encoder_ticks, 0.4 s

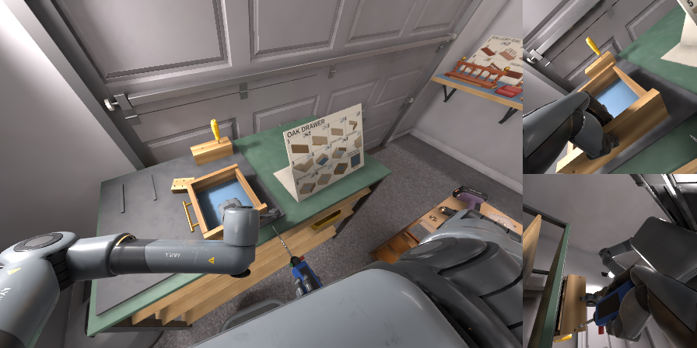R joints 12 66 -109 97 -130 -98 89, 179 -176 55, 98 18 3, -17 81 56, 34, tips 1 21 121, 25 67 124, 6 78 124, -14 68 121. L joints 57 31 -89 127 21 -104 115, 399 -41 100, 1 0 -100, -99 -17 -1, 8, tips 17 -32 123, 24 -57 125, 6 -57 124, -13 -57 120. Torso joints 722. Base. Camera 124 -26 634, 62 -22 -75, -33 -94 0
2190,2801,807,3157,564,939,3061,34,1,21,121,25,67,124,6,78,124,-14,68,121,2698,2404,1034,3494,2282,866,3361,8,17,-32,123,24,-57,125,6,-57,124,-13,-57,120,722,0,0,2048

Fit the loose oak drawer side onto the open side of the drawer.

2190,2802,807,3158,564,939,3061,19,16,66,104,23,44,115,6,62,119,-14,62,119,2693,2413,1023,3494,2267,882,3359,0,24,-75,98,22,-29,109,6,-41,116,-13,-51,118,722,0,0,2048
